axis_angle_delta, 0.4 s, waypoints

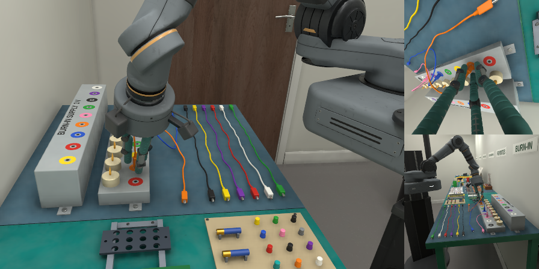R 333 441 56, 42 -9 -90, -88 19 -43, 23. Base. Camera -219 686 415, 72 -54 -44, -57 -82 6

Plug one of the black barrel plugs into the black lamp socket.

position: -1.6 0.2 3.3; rotation: 0.03 1.00 0.04 0.4
base: 0.0 0.0 0.0
